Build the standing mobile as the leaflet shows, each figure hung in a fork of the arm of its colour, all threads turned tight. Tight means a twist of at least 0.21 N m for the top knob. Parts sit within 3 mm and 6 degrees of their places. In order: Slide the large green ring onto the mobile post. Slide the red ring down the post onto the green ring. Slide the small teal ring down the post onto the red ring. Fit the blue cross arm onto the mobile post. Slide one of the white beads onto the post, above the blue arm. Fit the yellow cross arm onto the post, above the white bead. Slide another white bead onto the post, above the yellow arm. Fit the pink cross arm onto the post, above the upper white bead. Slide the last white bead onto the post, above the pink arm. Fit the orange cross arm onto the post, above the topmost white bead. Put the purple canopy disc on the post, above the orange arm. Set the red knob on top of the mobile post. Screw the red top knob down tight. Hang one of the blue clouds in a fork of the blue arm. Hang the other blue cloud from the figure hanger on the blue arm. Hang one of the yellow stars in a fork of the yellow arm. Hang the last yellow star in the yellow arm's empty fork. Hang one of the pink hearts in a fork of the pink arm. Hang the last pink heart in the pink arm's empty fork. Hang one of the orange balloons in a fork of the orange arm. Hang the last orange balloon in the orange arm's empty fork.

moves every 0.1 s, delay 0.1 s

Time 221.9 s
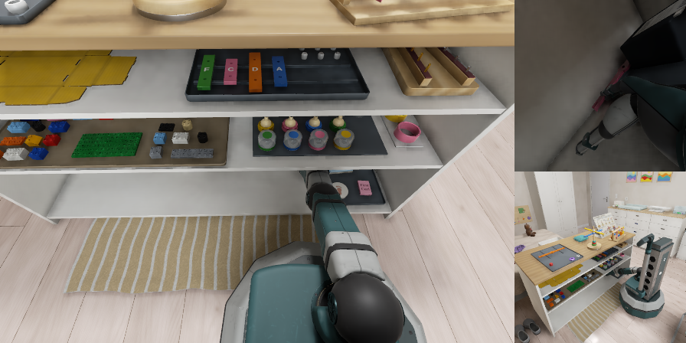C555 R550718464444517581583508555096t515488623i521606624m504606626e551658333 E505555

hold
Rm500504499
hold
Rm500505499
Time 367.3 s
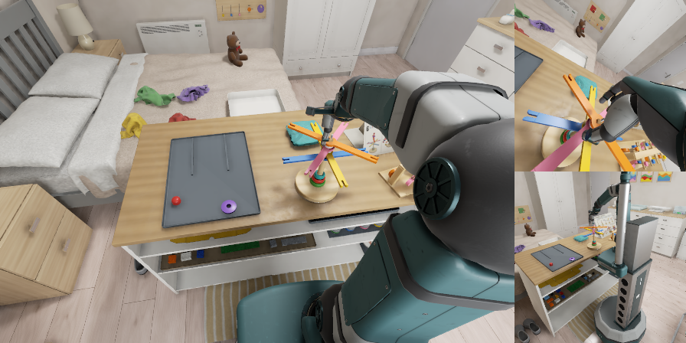C550 R550618384496600505516496599044t515506624i515587625m507544574e542535271 E495550

R458517492500482494500
R457522490501482494500
R456526489501482494500
R455529488501481494500
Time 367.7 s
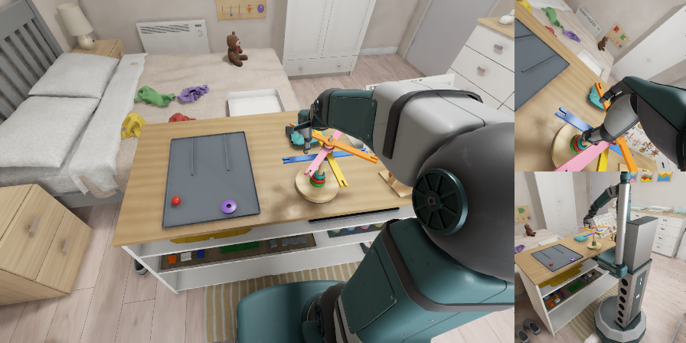C550 R535624381505600506490495599045t515506624i515587625m507544574e541535270 E494550

R455531488501481495500
R455533487502482495500
R454534486502482495500
R455535486502481495500
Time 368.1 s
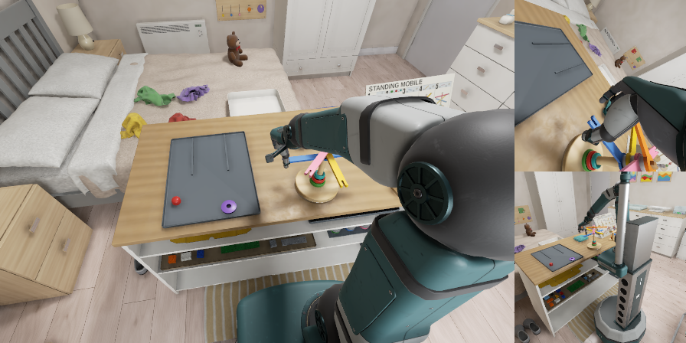C550 R518636377511599510464495593045t515506624i515587625m507544574e540535275 E494550

R455536485502481495500
R455537485502482495500
R455538484503482496500
R455538484503482496500
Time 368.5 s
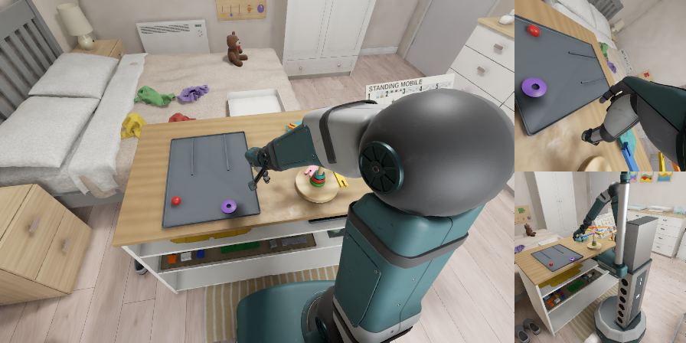C550 R501651371516597516441496580045t515506624i515587625m507544574e534537284 E495550

R457539483503482495500
R458539483503482495500
R461537484503484496500
R469529487503487498500
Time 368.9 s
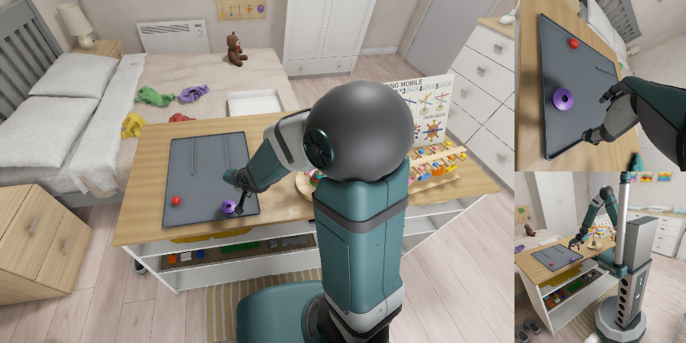C550 R484667365518595525422498562045t515506624i515587625m507544574e524542295 E494550

R478520490502491499500
R488510494
R495504497
R499500499500500500500
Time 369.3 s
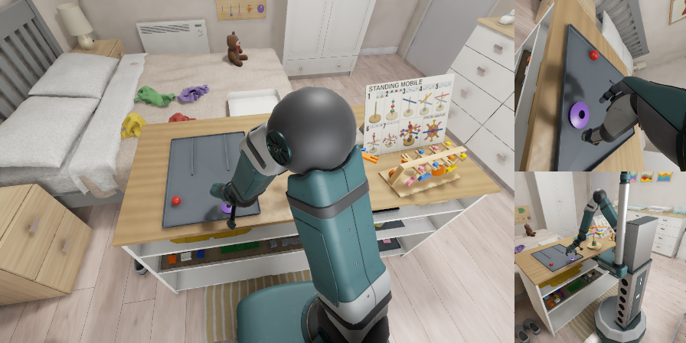C550 R475676362517594530414499551045t515506624i515587625m507544574e516547301 E494550

hold
hold
R500507500
R500515500
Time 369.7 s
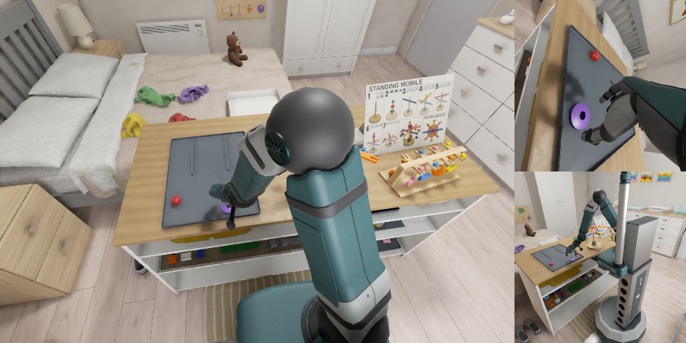C550 R475676361517594530414499551045t515506624i515587625m507544574e516547301 E494550

R500519500
R500517500
R500514500
R500511500
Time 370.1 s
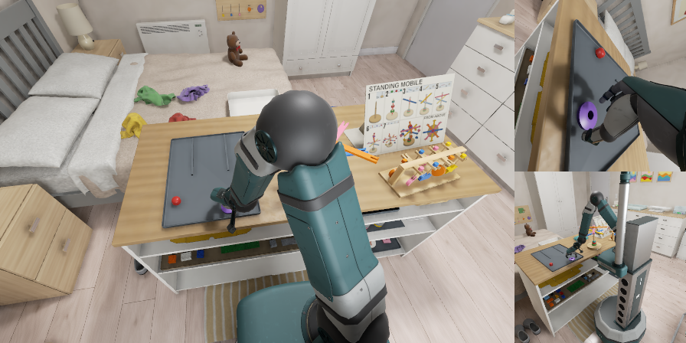C550 R475682361517594530414499551045t515506624i515587625m507544574e513551305 E495550

R500507500
hold
hold
Rt500506500i500495500
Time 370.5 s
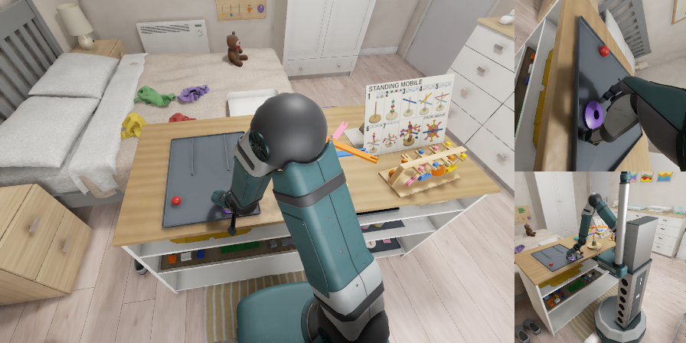C550 R475685362517594530414499551045t515506624i515587625m507544574e511552308 E494550

hold
Ri500495500
Rt501505500i500495500
Ri500495500
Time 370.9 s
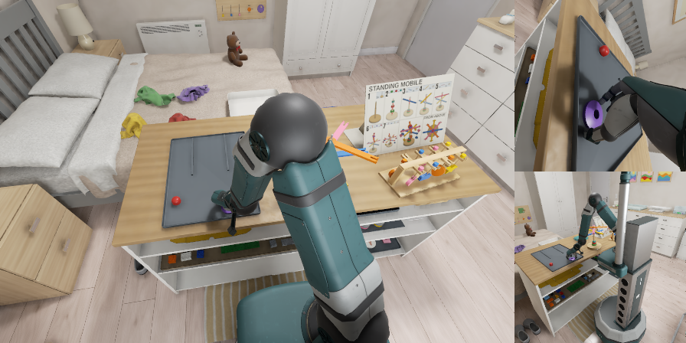C550 R475685362517594530414499551038t514510624i515582625m507544574e511552308 E494550

Rt501504500i500495500
Rt501504500i500495500
Rt501501500i500499500
Rt502505500i501495500m500500498
Rm500500497
Rt502507500i501494500m500500497
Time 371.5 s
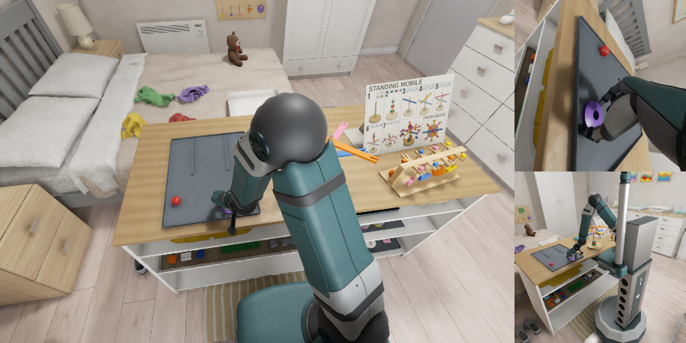C550 R475685362517594530414499551034t514512624i515578626m507544573e511552308 E495550

Rt501507500i500494499m500500497
Rm500500497
Rm500500497
hold
R500495500m500500498
R501485500
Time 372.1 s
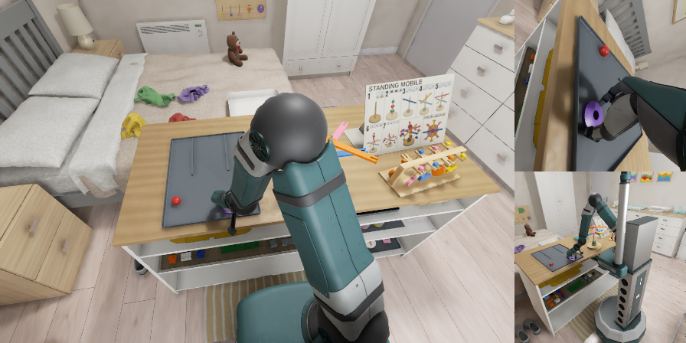C550 R475685362517594530414499551033t514512624i515577625m507544568e511552308 E495550

R506472502500502500500
R515463506500504500500
R524460510500506500500
R531459512500508500500
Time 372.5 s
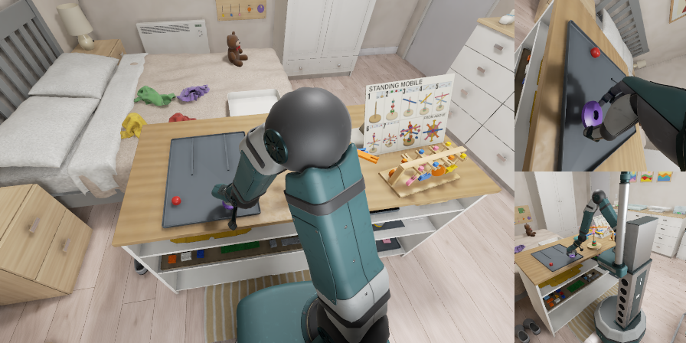C550 R478675363517594529415499553033t515512625i515577625m507544567e517546301 E495550

R536460514500509500500
R538462515500510500500
R539463516500510500500
R540463516500510500500
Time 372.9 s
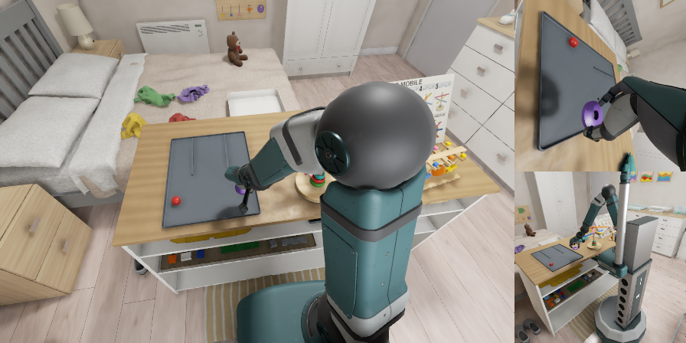C550 R491659367520594527423498563033t515512625i515577625m507544567e529539289 E494550

R541463516500510499500t499506499
R541464516500510499500
R541464516500511500500
R542464516500511500500
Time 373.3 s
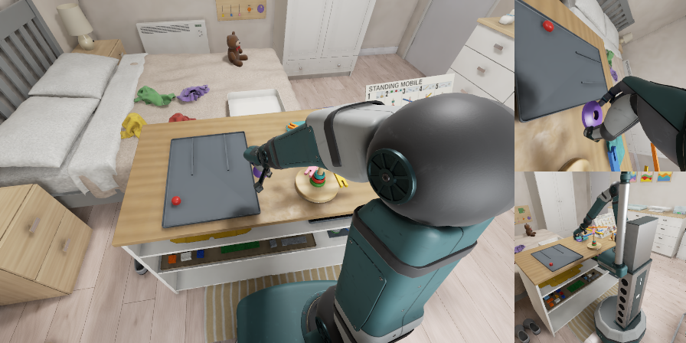C550 R506644373524594524432499574033t514512624i515577625m507544567e537536279 E494550

R542464516500511500500
R543465516500510499500
R543467516500510499500
R545468515500511499500
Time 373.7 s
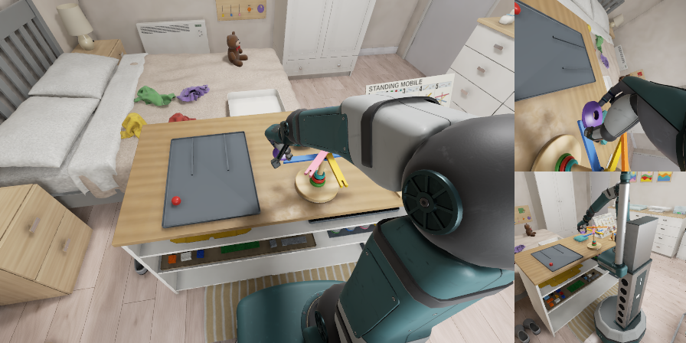C550 R522629379527594520444498583033t514512624i515577625m507544567e540535272 E494550

R547470515500511500500
R549473514500511500500
R550480512500511499500
R551490510500511499500
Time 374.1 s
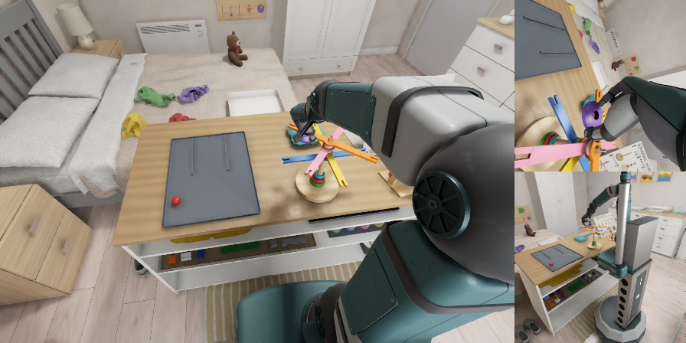C550 R540617385530594515458499591033t514512624i515577625m507544567e541535270 E494550

R545499506500510500500
R534506503501508500500
R520507500
R510505500
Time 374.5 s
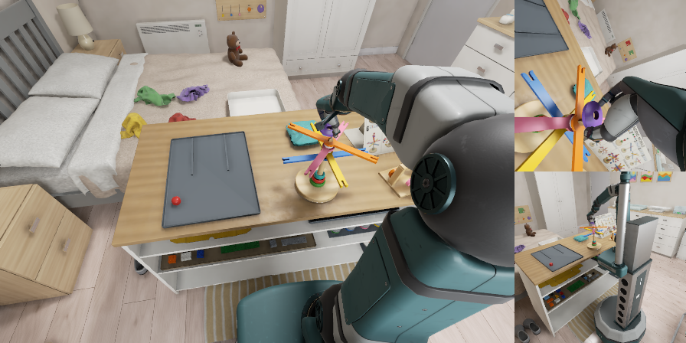C550 R557615388532594511471499596033t514512624i515577625m507544567e542535272 E494550

hold
R502500500500500500500
hold
R500502500
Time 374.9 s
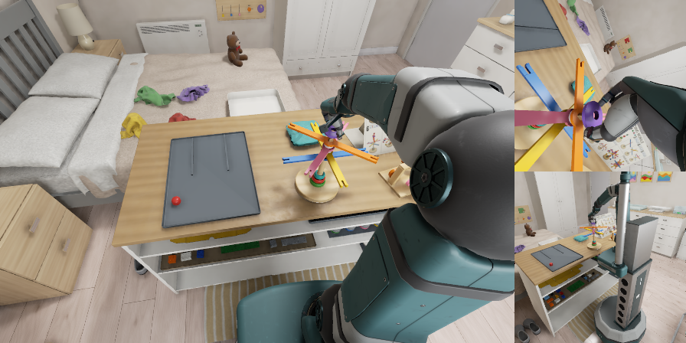C550 R559617388533594511472499596033t514512624i515577625m507544567e543535273 E494550

R500508500
R500511500
R500511500
R500510500
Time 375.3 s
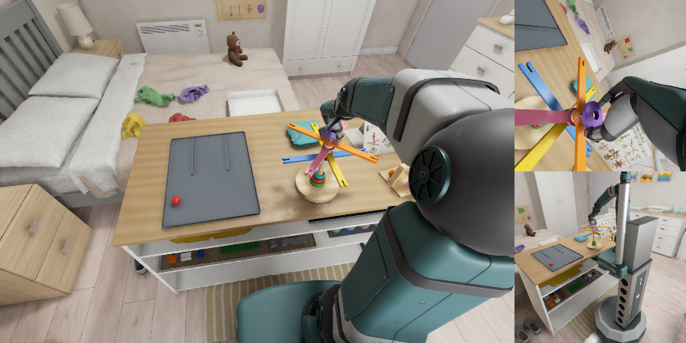C550 R559619388533594511472499596033t514512624i515577625m507544567e543535274 E495550

R500510500
R500510500
R500509500
R500507500t500503500i501497500
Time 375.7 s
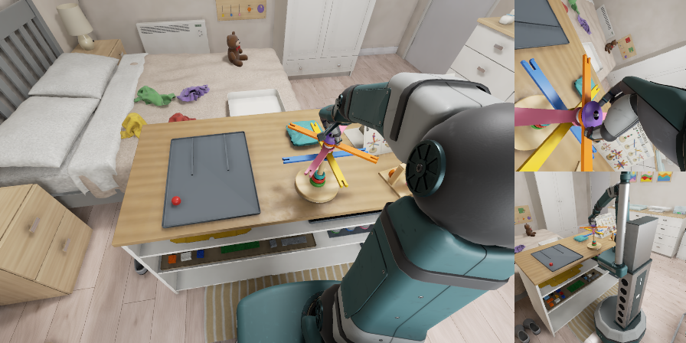C550 R559623388533594511472499596033t514512624i515577625m507544567e543535276 E495550

Rt499500500i500499500
Rt500498500i500502500
Rt500496500i500504500
Rt501493500i500510500m500500502
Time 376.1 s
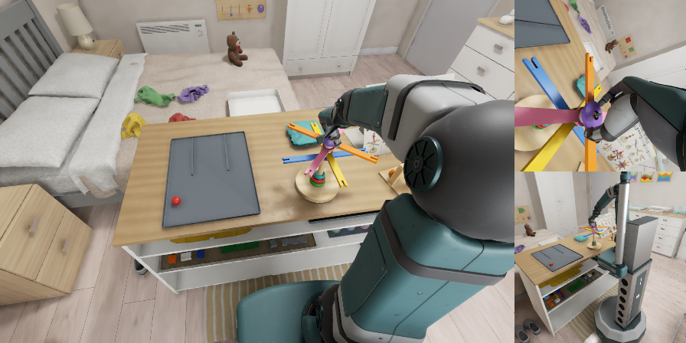C550 R559625388533594511472498596035t513511624i515578625m507544567e543535277 E494550

Rt501495500i500508500m500500504
Rt501498500m500500506
Rt501501500
Rm500500503
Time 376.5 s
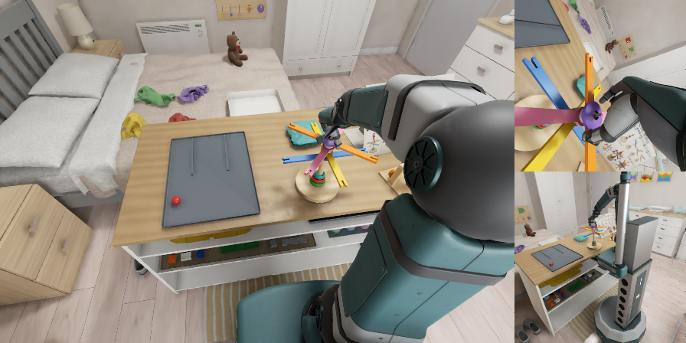C550 R559625388533594511472498596045t514506624i515587625m507544571e543535277 E494550

hold
Rm500500501
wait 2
R497489499
R492479497500498500500
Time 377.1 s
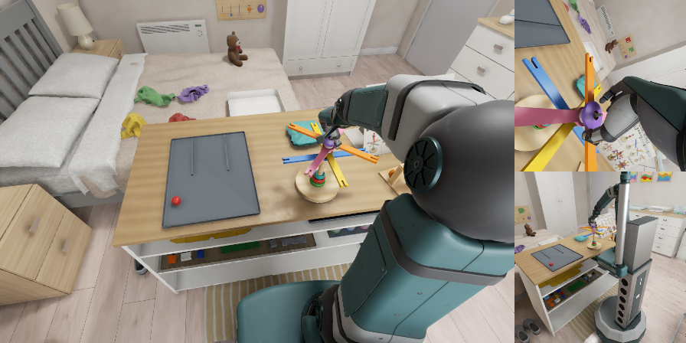C550 R559625388532594511472499596044t515507624i515587625m507544574e543535277 E495550

R483475495500497501500
R474481494500496502500t500506500i500494500
R465494494499495503500t500502500i500499500
R459508494499494503500t500506500i500495500m500500498
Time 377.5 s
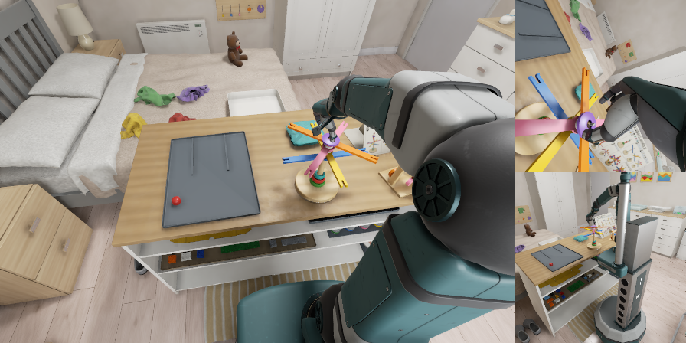C550 R552616386531594513468498595040t515509624i515584625m507544574e542535271 E495550

R453517493499493504500t500504500i500495500m500500501
R449520493499493504500
R447522492499493505500t500504500i500495500
R447523492499493504500i500496500
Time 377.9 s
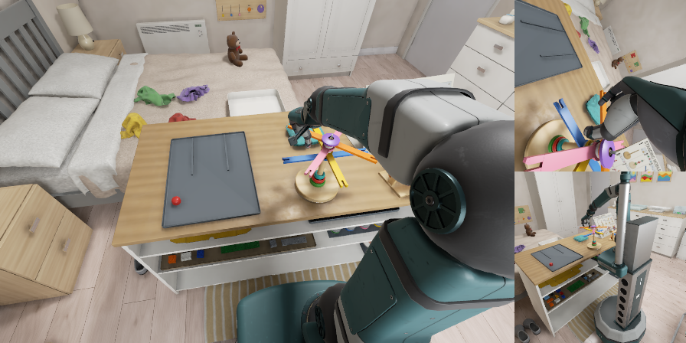C550 R533623383525596514459498591033t515513624i515579625m507544574e541535271 E494550

R446522492499492504500t500504500
R446522492498492504500t500502500i500497500m500500499
R446523492498493504500t501505500i501494499m500500497
R447524492498493504500t500501500i500498500m500500499
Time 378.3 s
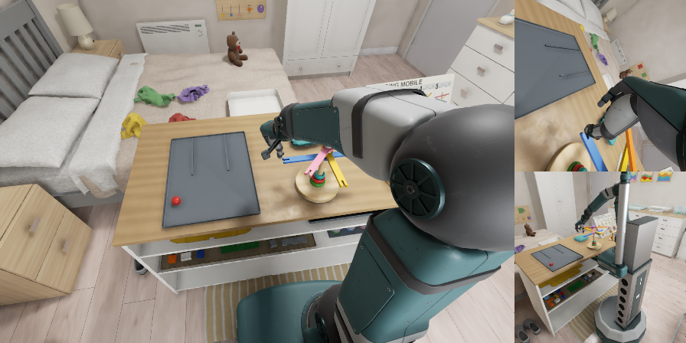C550 R512632380518597514450497586028t515517624i515575625m507544574e539535275 E494550

R446523492498493504500i500501500m500500501
R446523492498493504500
R446523492498493504500i500502500
R447524492498493504500
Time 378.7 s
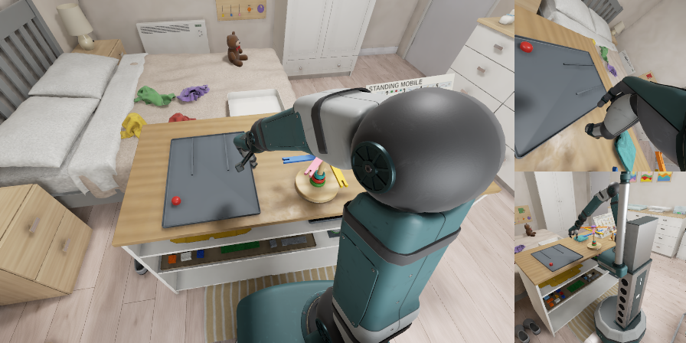C550 R491642377512598512442497581026t515518624i515575625m507544574e534537283 E494550

R447524492498494504500
R446523492498494504500
R447523492497495503500
R447523492497495503500
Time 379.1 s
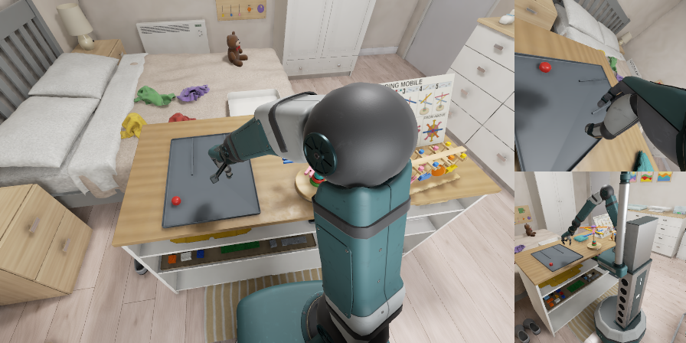C550 R470651374507599510435497576027t515518624i515576625m507544574e525541292 E494550

R447524492497495503500
R447524492498495503500
R447524492498496503500
R447523492497497503500
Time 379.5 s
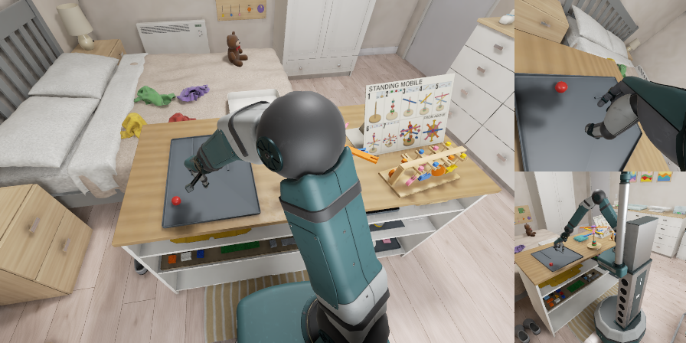C550 R450661371503600506430498571027t515518624i515576625m507544574e514547300 E494550

R449522492497497503500
R453521493498497503500
R463517494498498502500
R474512496499499502500
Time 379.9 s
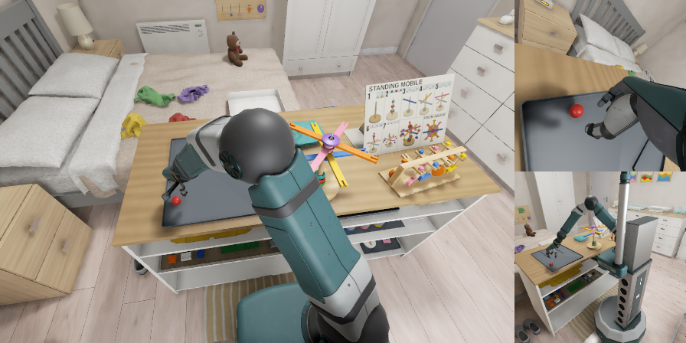C550 R430670368500600502427498568027t515518624i515576625m507544574e501556305 E494550

R487506498
R495502498500500501500
hold
hold
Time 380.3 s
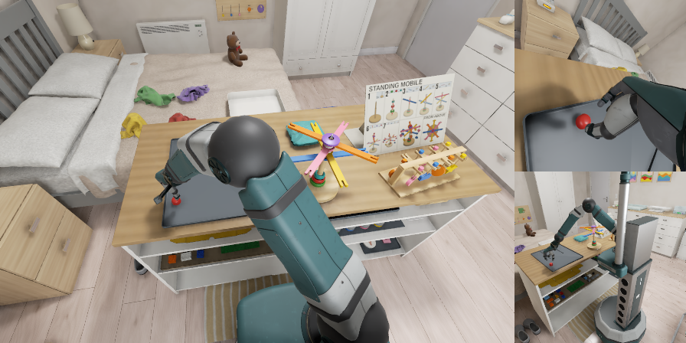C550 R425672367499600501427498568027t515518624i515576625m507544574e497560306 E494550

R501509500
R501518500
R501523500
R501522500
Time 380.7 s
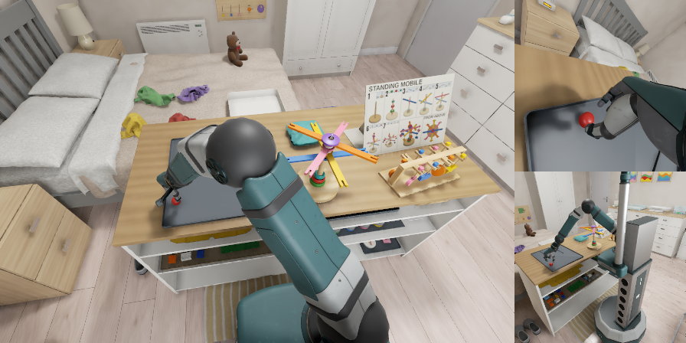C550 R425677367499600501427498568027t515518624i515576625m507544574e496562307 E494550

R501518499
R500515500
R500508500
hold
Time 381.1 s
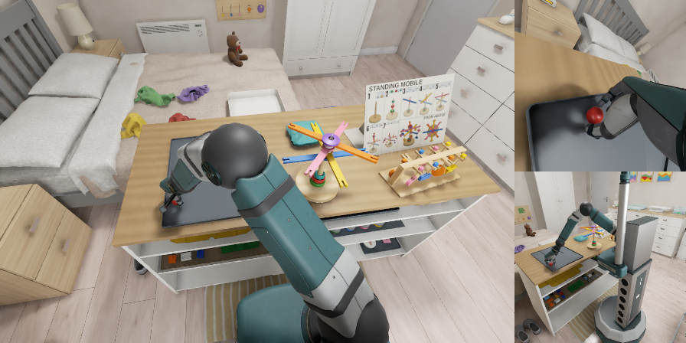C550 R425684367499600501427498568027t515518624i515576625m507544574e493566310 E494550

hold
Rt500505500i500495500
hold
Ri500495500
Rt500504500i500495500
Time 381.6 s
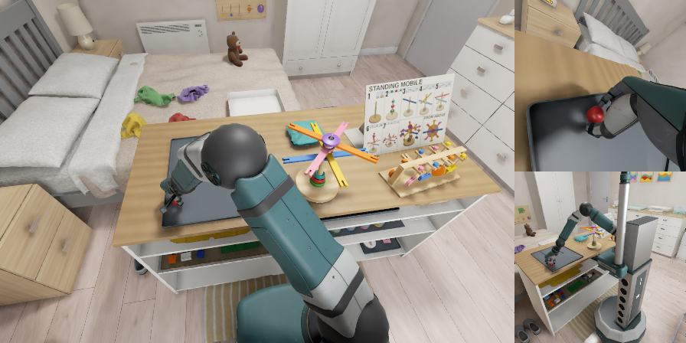C550 R426684367499600501427498568022t515521624i515572625m507544574e493566310 E495550

Ri500495500
Rt500503500i500495500
Rt500499500i500499500
Rt500504499i500496499m500500499
Rt501507499i501494499m500500497
hold
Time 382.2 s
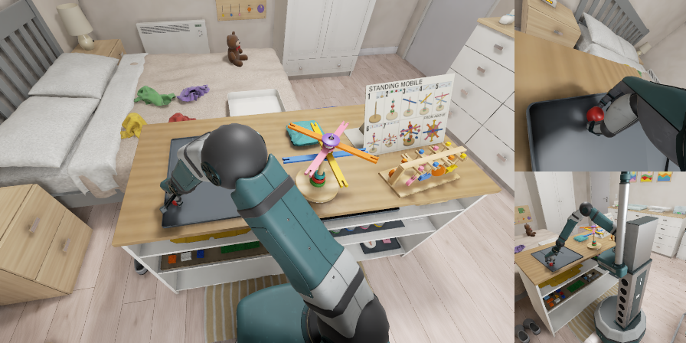C550 R426684367498600501427498568017t515524624i515567625m507544574e493566310 E494550

Rt500507499i501494499m500500497
Ri501493498m500500497
Rm500500497
R500498500m500500497
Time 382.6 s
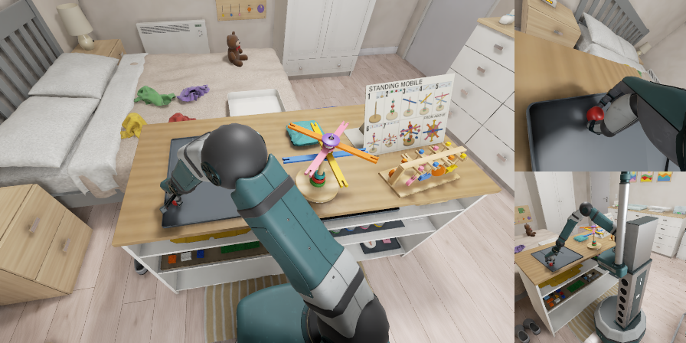C550 R426684367498600501427498568016t515525624i516567625m507544570e493566310 E494550

R500489500
R501479500t501507499m500500497
R504477500
R509480502500501500500
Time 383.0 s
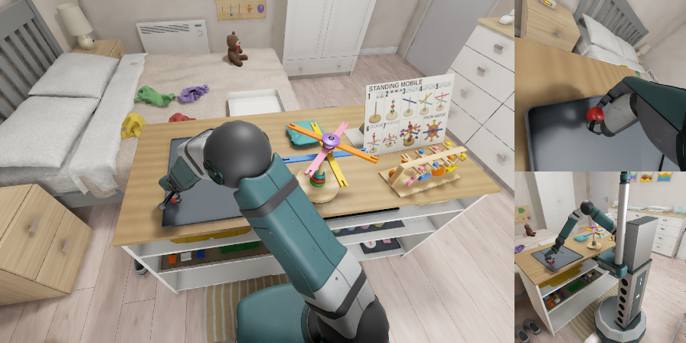C550 R426679367498600501427498568016t515525624i516567625m507544567e494564308 E495550

R521481504500503500500m500501498
R534478506500505500500
R544473507500507500500
R550472508499508500500
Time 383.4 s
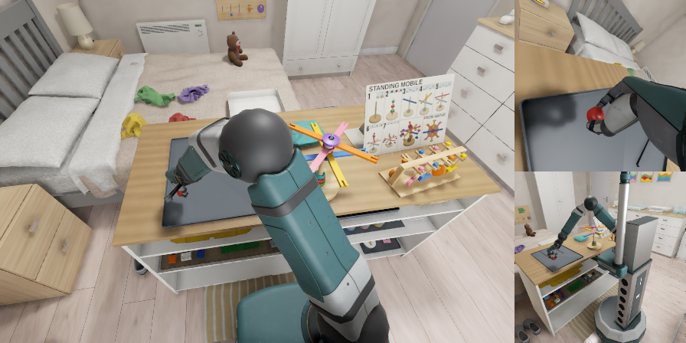C550 R436670369498600502430497572016t515525625i516567625m507545564e501557306 E495550

R552471509499509499500
R553470510499509499500
R553470510500510500500
R553470510500510500500
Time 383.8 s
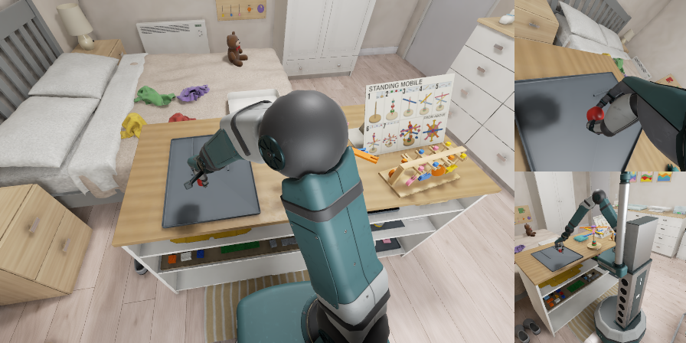C550 R456658372499600501440498580016t515525625i516567625m507545564e514547300 E494550

R553471510500510499500
R554471510500510499500
R554471510500511499500
R554470510500512500500
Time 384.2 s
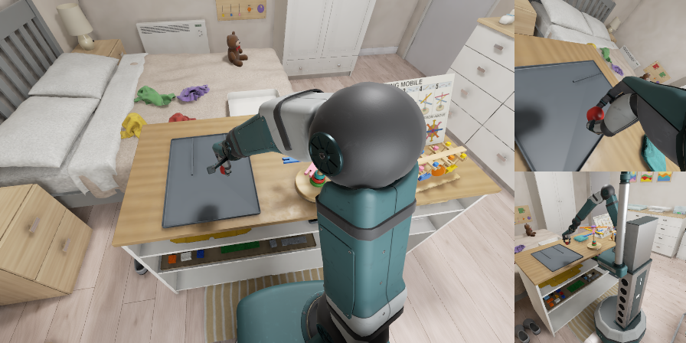C550 R477646375499600502452497588016t515525625i516567625m507545564e526540291 E495550

R555471511499512499500
R555472510499512499500
R556473510500512499500
R557473510500513499500
